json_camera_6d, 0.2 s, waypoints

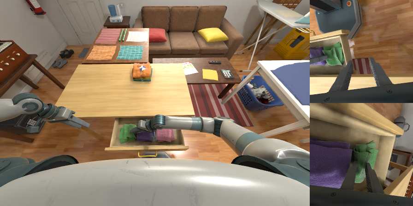R -155 209 754, -71 38 59, -70 -38 -60, 24. L -427 136 614, 26 52 81, -97 13 22, 50. Base. Head 0 57. Camera 1444, 0 -54 -84
{"right": {"position": [-0.155, 0.209, 0.754], "rotation": [0.006, 0.842, -0.539, -0.705, -0.379, -0.600], "gripper": 0.024}, "left": {"position": [-0.427, 0.136, 0.614], "rotation": [-0.005, 0.843, -0.538, -0.966, 0.135, 0.220], "gripper": 0.050}, "base": [0.000, 0.000, 0.000], "head": [0.001, 1.001]}

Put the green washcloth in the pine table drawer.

{"right": {"position": [-0.156, 0.207, 0.753], "rotation": [0.006, 0.842, -0.539, -0.704, -0.379, -0.600], "gripper": 0.024}, "left": {"position": [-0.427, 0.136, 0.613], "rotation": [-0.005, 0.843, -0.538, -0.966, 0.135, 0.220], "gripper": 0.050}, "base": [0.000, 0.000, 0.000], "head": [0.001, 0.998]}
